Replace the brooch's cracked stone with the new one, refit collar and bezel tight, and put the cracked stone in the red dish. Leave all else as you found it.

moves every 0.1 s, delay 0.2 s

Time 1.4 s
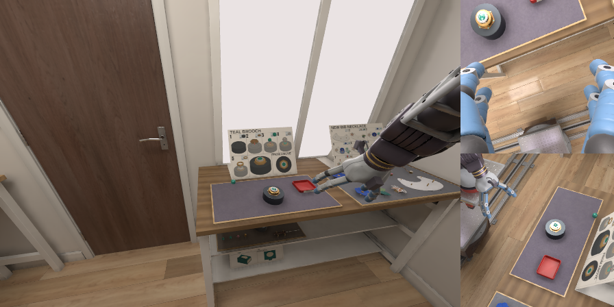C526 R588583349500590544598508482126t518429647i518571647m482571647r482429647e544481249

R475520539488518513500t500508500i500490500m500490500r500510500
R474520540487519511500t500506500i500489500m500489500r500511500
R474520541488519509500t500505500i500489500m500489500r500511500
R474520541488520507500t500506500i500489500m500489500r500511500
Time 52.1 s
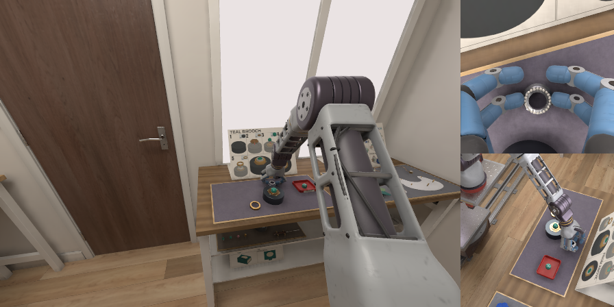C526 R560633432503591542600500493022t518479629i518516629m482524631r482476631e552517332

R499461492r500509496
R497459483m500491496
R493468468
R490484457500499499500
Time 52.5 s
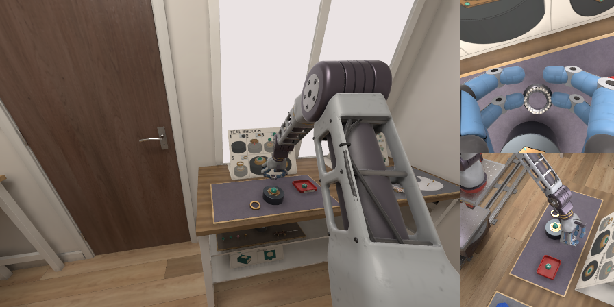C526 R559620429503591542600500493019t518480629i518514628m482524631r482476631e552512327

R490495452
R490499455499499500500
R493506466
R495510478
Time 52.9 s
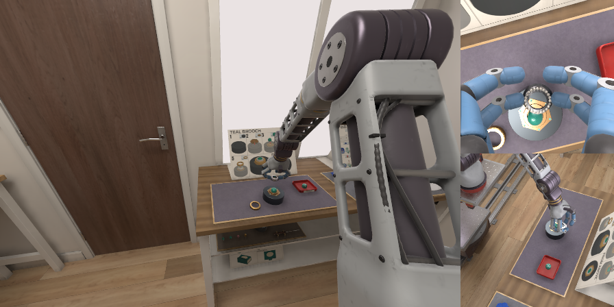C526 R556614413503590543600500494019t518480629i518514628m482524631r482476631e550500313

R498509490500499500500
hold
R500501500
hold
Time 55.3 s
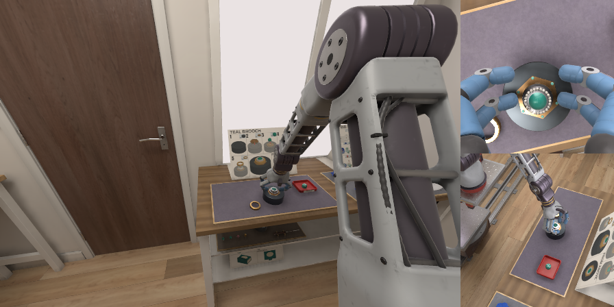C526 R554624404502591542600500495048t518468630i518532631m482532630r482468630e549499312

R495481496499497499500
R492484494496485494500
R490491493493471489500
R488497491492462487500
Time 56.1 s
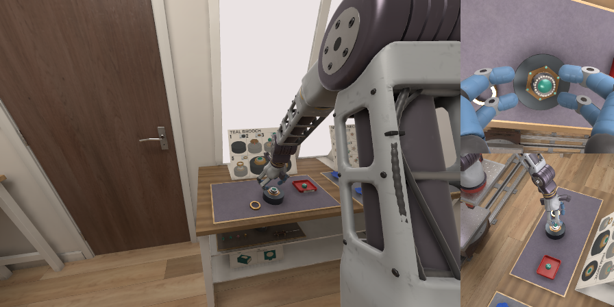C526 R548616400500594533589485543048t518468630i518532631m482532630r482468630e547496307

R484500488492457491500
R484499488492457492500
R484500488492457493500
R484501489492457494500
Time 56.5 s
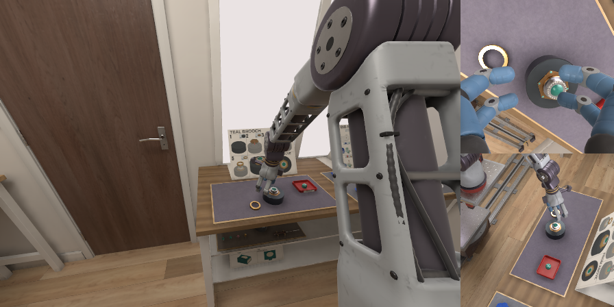C526 R542616394499598522546481587048t518468630i518532631m482532630r482468630e545496307

R486502490492457494500
R489503492491457496500
R490505493492458497500
R489514491494467498500
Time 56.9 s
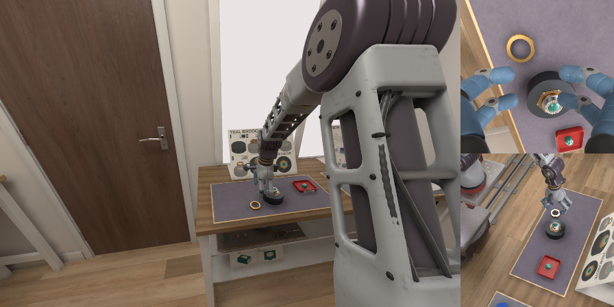C526 R536617389499599510486490599048t518468630i518532631m482532630r482468630e542497308

R487522489496478499500
R490528492497489500500
R496525497499496500500
R499516499
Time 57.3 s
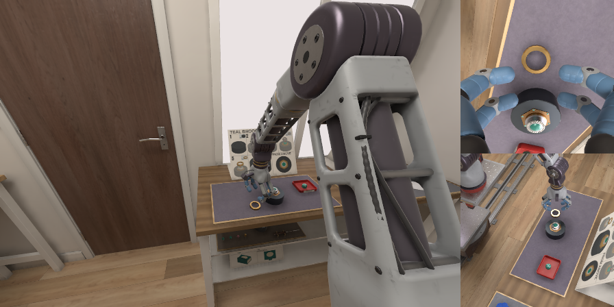C526 R532620386500600501445499584048t518468630i518532631m482532630r482468630e539500312

hold
R500500500
hold
R500502500
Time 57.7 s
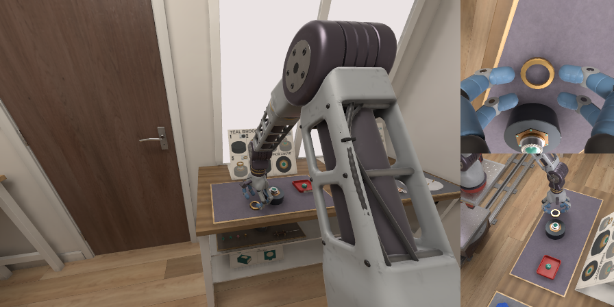C526 R530629384500600500440500580048t518468630i518532631m482532630r482468630e538502315

R500511500
R500520500
R500520500
R500513500t500501500i500498500m500498500r500502500
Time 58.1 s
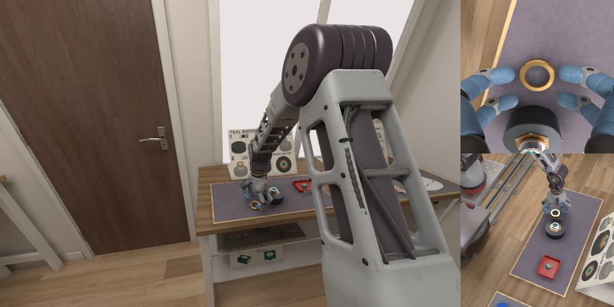C526 R530631385500600500440500580048t518468630i518532631m482532630r482468630e538503316

R500507500t500504500i500495500m500495500r500505500
R500504500m500495500
Rt500504500i500495500m500495500r500505500
Rt500505500i500495500m500495500r500505500
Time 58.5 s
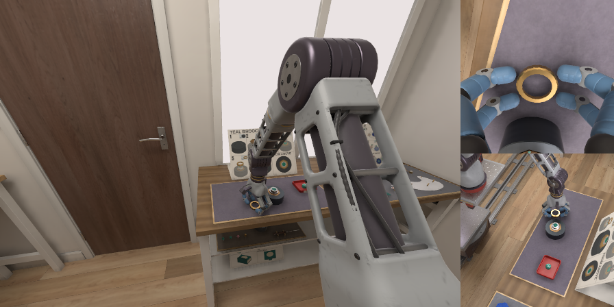C526 R530636385500600500440500580042t518470630i518529631m482530630r482471630e538505320

Rm500495500r500505500
Rt500501500i500499500m500500501r500499500
Rt500500499i500496498m500496498r500504498
Rt500503498i500492496m500492496r500508497
R500499500t500505497i500489495m500489495r500511495
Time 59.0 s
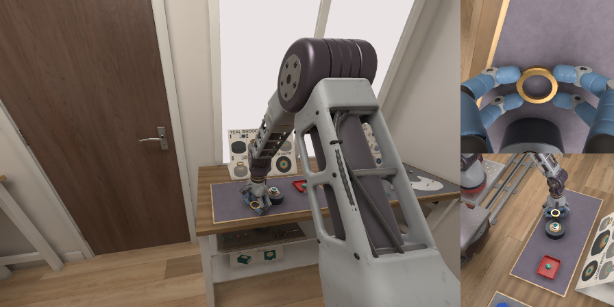C526 R530637385500600500440500580035t518474631i518525631m482526631r482474631e538506320

R500494500i500490496r500511496
R500486500
R500474500
R502464501500499500500
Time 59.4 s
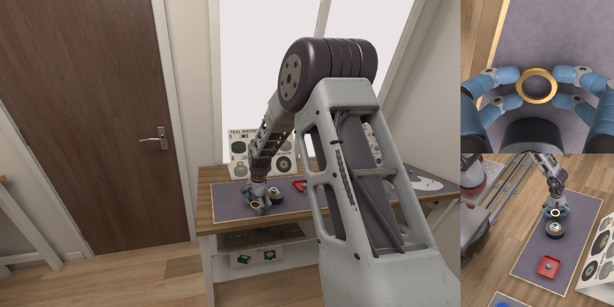C526 R530636384500600500440500580034t518474630i518524630m482525630r482474630e538505319

R507461505500493500500
R513465508500485500500
R514477509500472500500
R513487508500460500500
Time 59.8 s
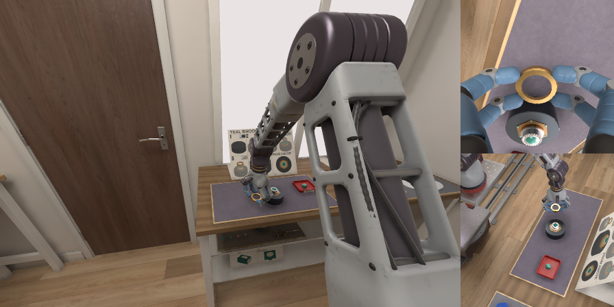C526 R531623385500600500437500578034t518474630i518524630m482525630r482474630e539500313

R512495508499454500500
R514497509500453500500
R516499510500452500500
R518499511500452500500
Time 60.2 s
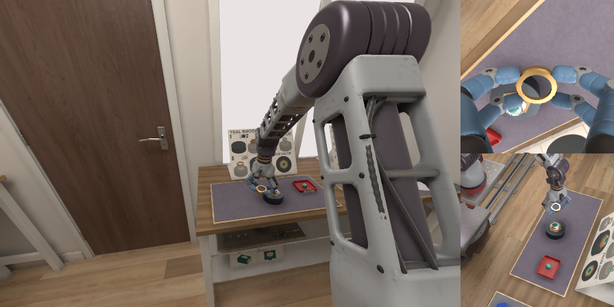C526 R536616388500600500411500546034t518474630i518524630m482525630r482474630e542499311

R519500511500452500500
R518501511500452500500
R518500511500452500500
R517500511500452500500
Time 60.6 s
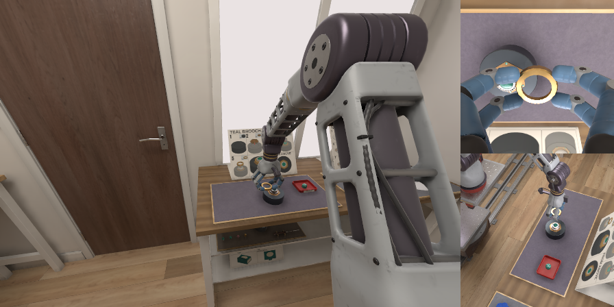C526 R543616393500600500404500472034t518474630i518524630m482525630r482474630e545501314

R516500509500452500500
R513503507500455500500
R510509506501469500500
R508515505501485500500
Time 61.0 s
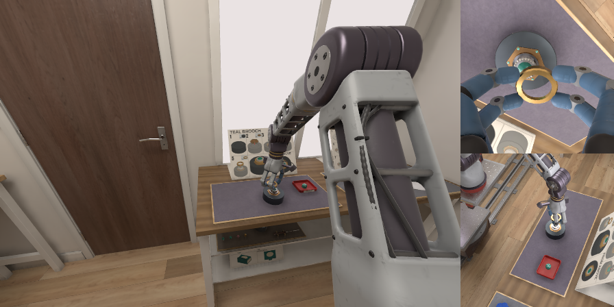C526 R550616397500600500436500423034t518474630i518524630m482525630r482474630e548503317

R506512503
hold
R500500500500500500500
hold
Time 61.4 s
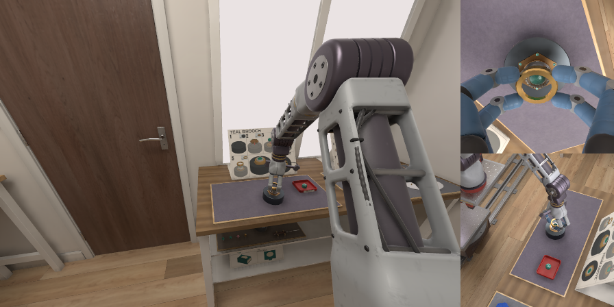C526 R554620399500600500469500405034t518474630i518524630m482525630r482474630e550506320

hold
R500502499
R500504499
R500506499
R500506499
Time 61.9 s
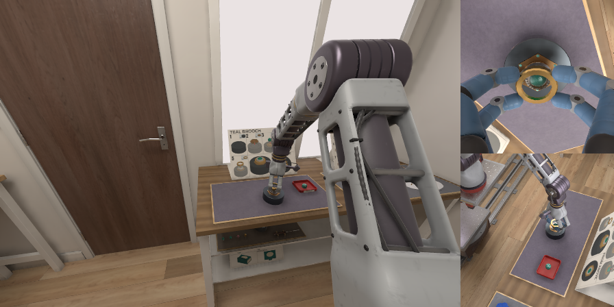C526 R554621399500600500469500405034t518474630i518524630m482525630r482474630e550506320

R500506499
R500506500
R500506500
R500505500
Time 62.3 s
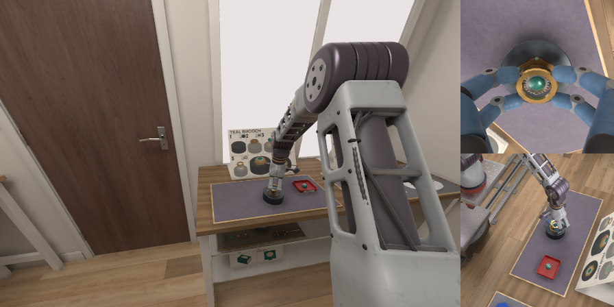C526 R554623399500600500469500405034t518474630i518524630m482525630r482474630e550506321

R500504500
R499503500
R499502500
R500502500
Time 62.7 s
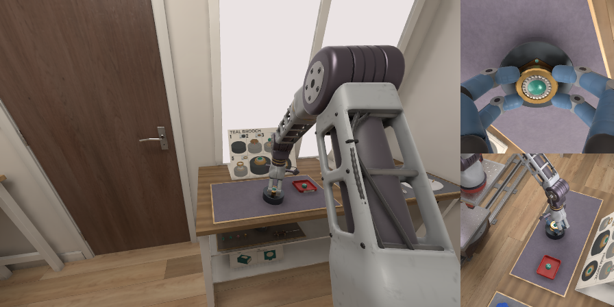C526 R554625399500600500469500405034t518474630i518524630m482525630r482474630e550507322

hold
hold
R500500500500522500500
R500500500500546500500
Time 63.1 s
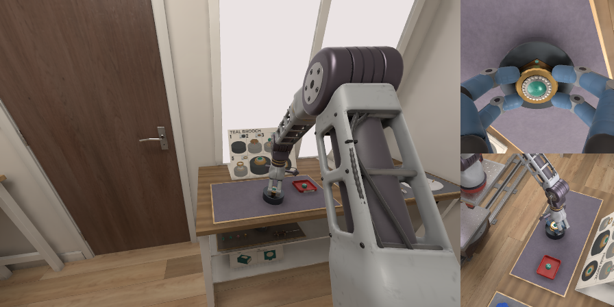C526 R554626399500600500469500405034t518474630i518524630m482525630r482474630e550508323

R500500500500558500500
R500500500499558500500
R500500500499559500500
R500500500500559500500
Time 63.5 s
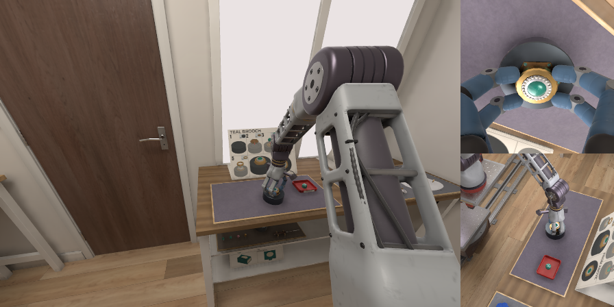C526 R554626399500600501427500432034t518474630i518524630m482525630r482474630e550507322

R500500500500559500500
R500500500500559500500
R501500500499559500500
R501500500500558500500
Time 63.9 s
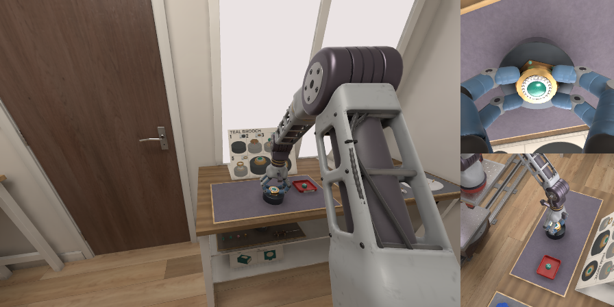C526 R554626399500600500400500508034t518474630i518524630m482525630r482474630e550508322

R501500500500559500500
R500500499500559500500
R500500499500559500500
R501500499500559500500
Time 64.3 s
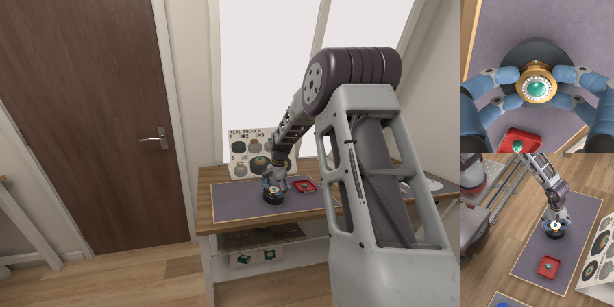C526 R554626399500600500447500585034t518474630i518524630m482525630r482474630e550508323

R501500499500559500500
R501500499500559500500
R500500499500558500500
R500500499500558500500
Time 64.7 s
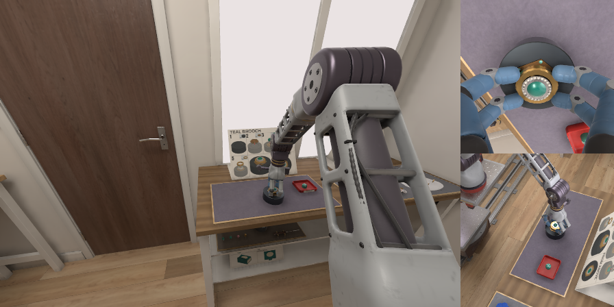C526 R554626399500600500527500596034t518474630i518524630m482525630r482474630e550508323

R500500499500559500500
R500500499500559500500
R500500499500559500500
R500500499500559500500
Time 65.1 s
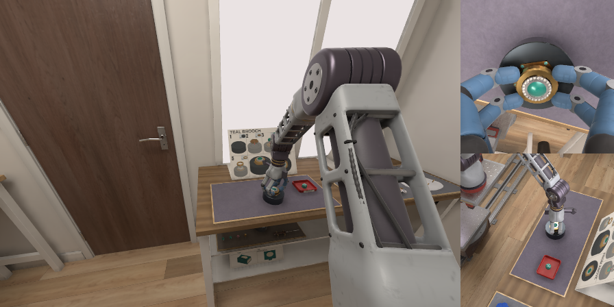C526 R554626399500600500589500546034t518474630i518524630m482525630r482474630e550508323

R500500499500559500500
R500500499500559500500
R500500499500559500500
R499501499500559500500t500504499i500493498m500493498r500509497
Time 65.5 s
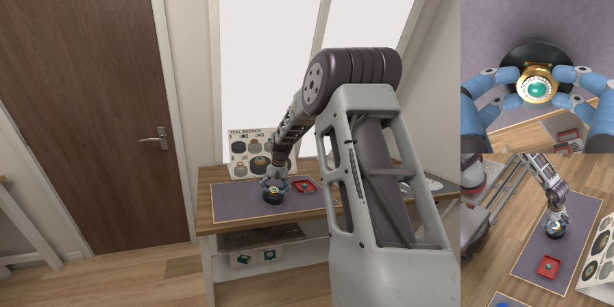C526 R554626399500600500597500475034t518474630i518524630m482525630r482474630e550508323

R499501499500558500500t500501499i500497499m500497499r500503499
R499500500500555500500t500499500i500501500m500501500r500499500
R500500500499536500500
Rt500499500m500501500r500499500
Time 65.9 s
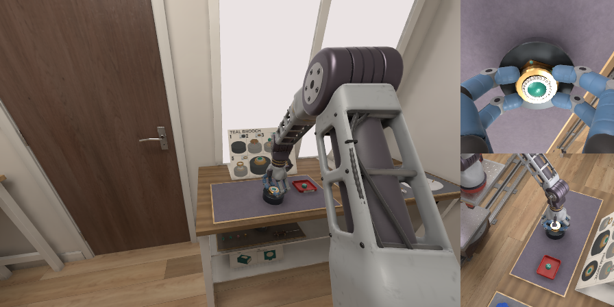C526 R554626399500600500538500408035t518474630i518524630m482525630r482474630e550508323

Rt500499500i500501500m500501500r500499500
R500500500500500499500t500497500i500504500m500503500r500497500
Rt500495501i500508500m500506500r500494501
Ri500506500r500495501
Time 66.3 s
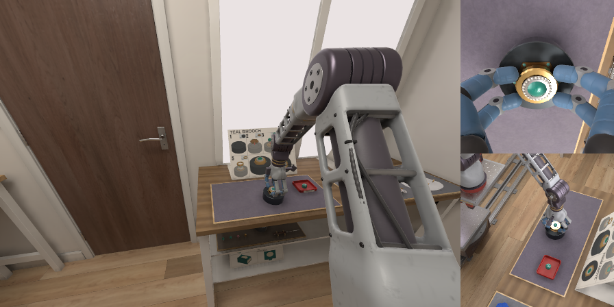C526 R554626399500600500517500402038t518472630i518526630m482527630r482473630e550508323

R500500500500496500500r500498500
R499500500500477501500
R499500500500456501500
R500500500500444500500
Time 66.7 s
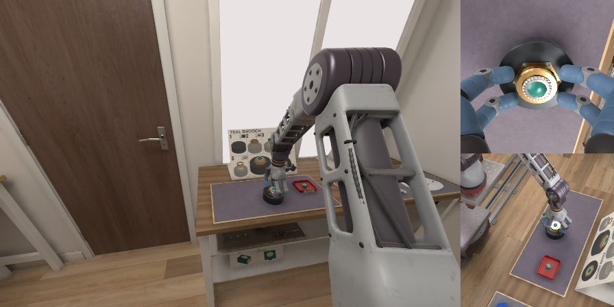C526 R554626399500600500522500402049t518468631i518532630m482532630r482468631e550508323

R500500500500441500500
R500500500500441500500
R500500500500441501500
R500500500500441501500
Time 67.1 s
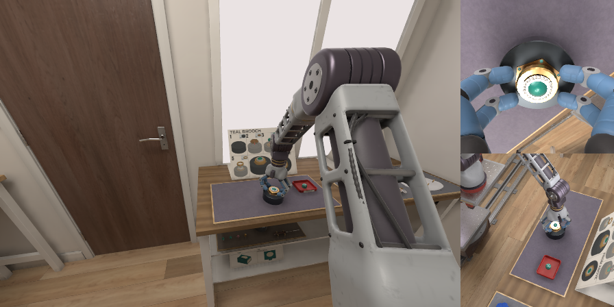C526 R554626399500600500584500446049t518467631i518532630m482532630r482468631e550508323

R501500500500441500500
R500500500501441500500
R500500500500441500500
R500500500500441501500
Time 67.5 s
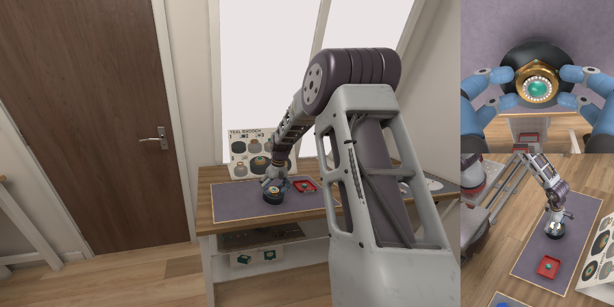C526 R554626399500600500597500526049t518467631i518532630m482532630r482468631e550508323

R500500501500441501500
R500500500500441500500
R500500500500441500500
R500500500500441500500
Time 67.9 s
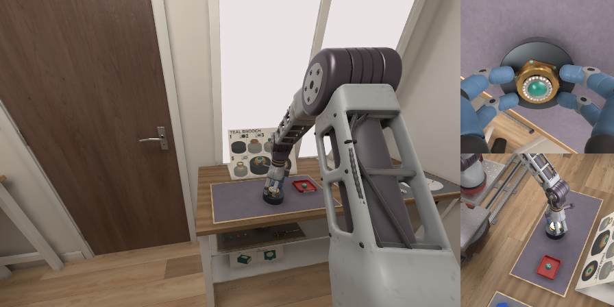C526 R554626399500600500555500583049t518467631i518532630m482532630r482468631e550508323

R500500500500441500500
R500500500500440500500
R500500500500440500500
R500500500500441501500
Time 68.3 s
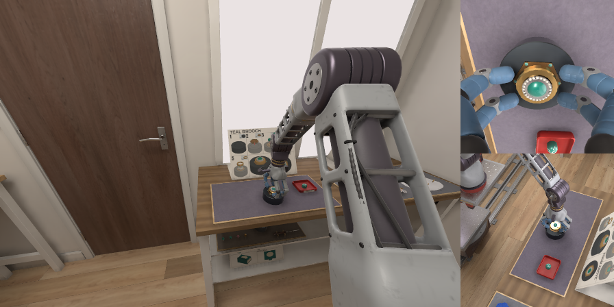C526 R554626399500600500475500597049t518467631i518532630m482532630r482468631e550508323

R500500500500441500500
R500500500500441500500
R500500500500441500500
R500500500500441500500
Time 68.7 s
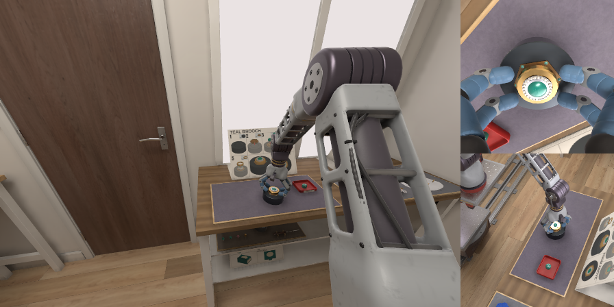C526 R554626399500600500411500546049t518467631i518532630m482532630r482468631e550508323

R500500500500441500500t500502500i500498500m500498500r500502500
R500500500500441500500t500505500i500495500m500495500r500505500
R500500500500441500500r500505500
R500500500500441500500i500495500m500495500r500505500
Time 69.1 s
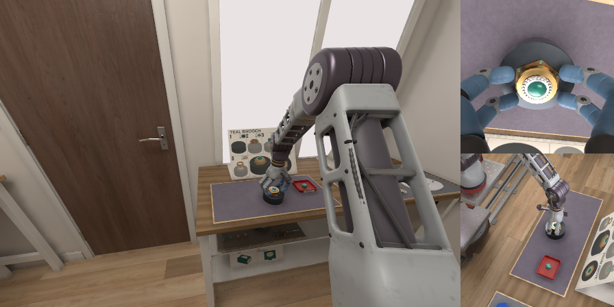C526 R554626399500600500406500466048t518468631i518532630m482532630r482469631e550508323

R500500500500449500500t500505500i500495500m500495500r500505500
R500500500500487500500i500495500m500495500
R500500500500530500500i500499500m500500501r500500499
R500500500500554500500t500500499i500497499m500497499r500503499
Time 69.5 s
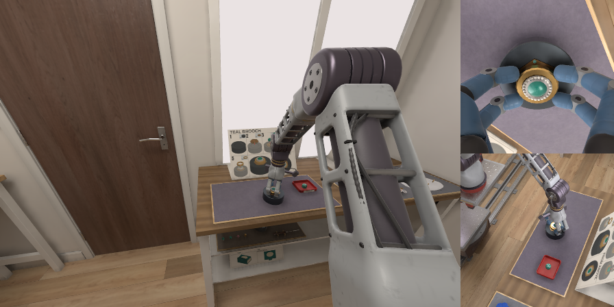C526 R554626399500600500463500407036t518474631i518526631m482525630r482474631e550508323

R500501500500559500500t500502497i500493497m500493497r500508497
R500501500500559500500t500505497i500489496m500489495r500512496
R500500500500559500500i500490496
R500500500500559500500
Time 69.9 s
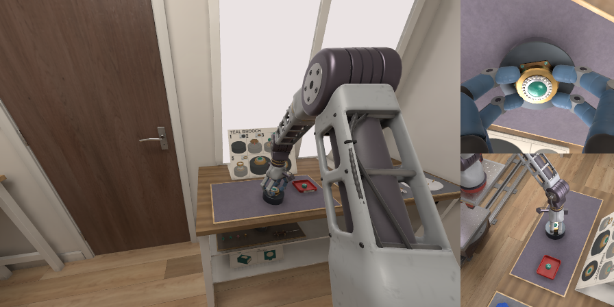C526 R554627399500600500411500455035t518474630i518525630m482525630r482475630e550508323

R500500500500559500500
R500500500500559500500
R500500500500559500500
R500500500500559500500
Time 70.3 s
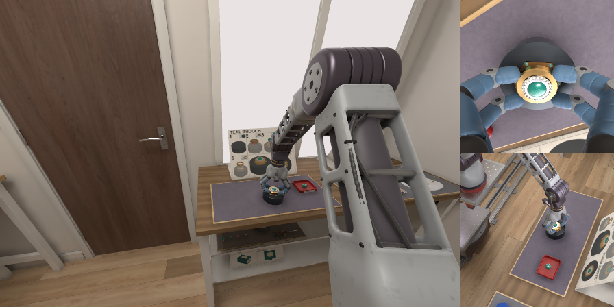C526 R554627399500600500403500525035t518474630i518525630m482525630r482475631e550508323

R500500500500559500500
R500500500500560500500
R500500500500560500500
R500500500500559500500
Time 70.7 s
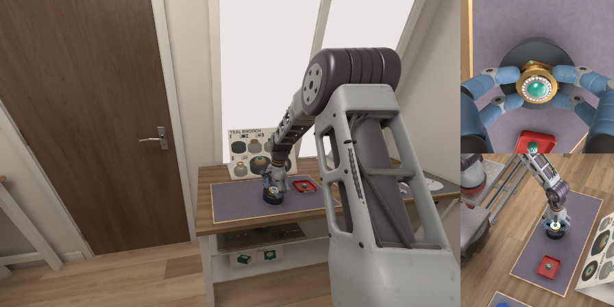C526 R554627399500600500463500593035t518474630i518525630m482525630r482475631e550508323

R500500500500559500500
R500500500500559500500
R500500500500559500500
R500500500500559500500
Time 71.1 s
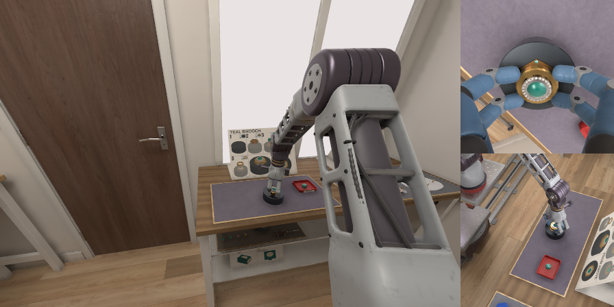C526 R554627399500600500535500594034t518474630i518525630m482525630r482475631e550508323

R500500500500559500500
R500500500500559499500
R500500500500559499500
R500500500500559500500
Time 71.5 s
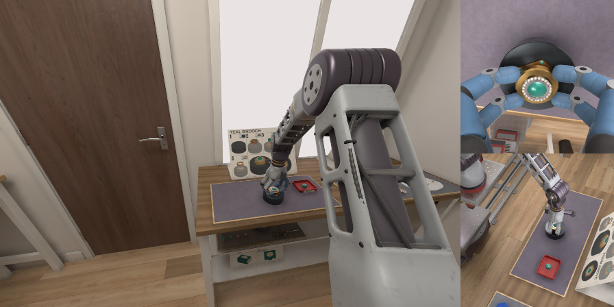C526 R554627399499600500596501528034t518474630i518525630m482525630r482475631e550508323

R500500500500559500500
R500500500500559499500
R500500500500559499500t500504498i500492497m500492496r500509496
R500500500500559500500t500501499i500497499m500497499r500503499
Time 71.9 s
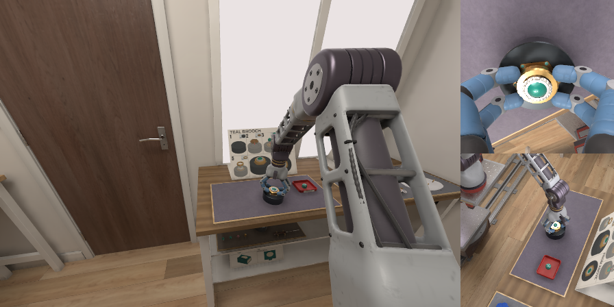C526 R554627399500600500585500448034t518474630i518525630m482525630r482475631e550508323

R500500500500556500500t500499500i500501500m500501500r500500501
R500500500500536500500r500499500
R500500500500515500500t500499500m500501500r500499500
Rt500498500i500501500m500501500r500498500
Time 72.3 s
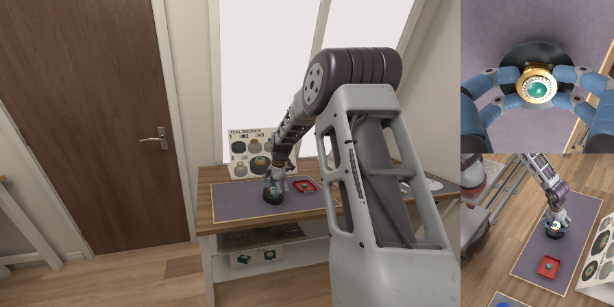C526 R554627399500600500530500405035t518474630i518525630m482525630r482475631e550508323

Rt500497500i500504500m500503500r500497500
R500500500500496499500t500495500i500506500m500506500r500493499
R500500500500476500500r500495499
R499500500500455500500r500497500
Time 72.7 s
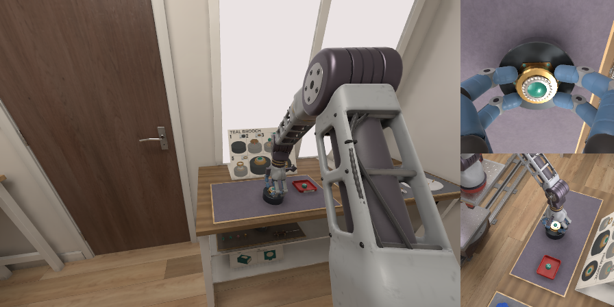C526 R554627399499600500517500401039t518472630i518527630m482527631r482473631e550508323

R500500500500444500500
R500500500500442500500
R500500500500441500500
R500500500500441500500
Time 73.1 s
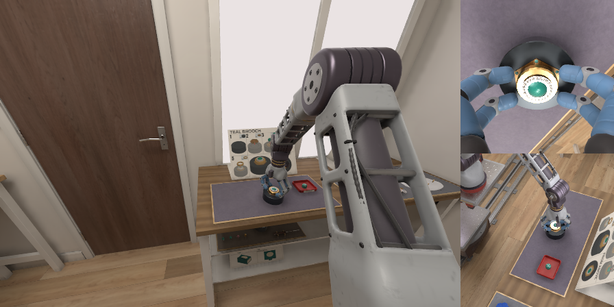C526 R554627399500600500564500423048t518468630i518532631m482532631r482468631e550508323

R500500500500441500500
R500500500500441500500
R500500500500441500500
R500500500500441500500
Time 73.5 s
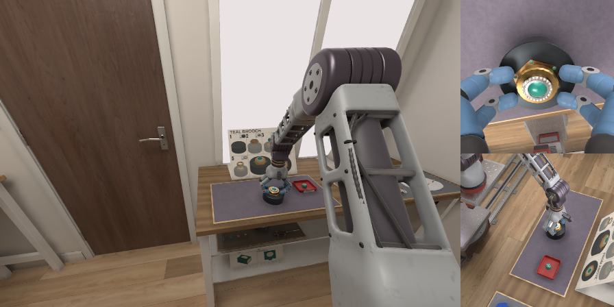C526 R554627399500600500600500505048t518468630i518532631m482532631r482468631e550508323

R500500500500441501500
R500500500500441501500
R500500500500441500500
R500500500500441500500
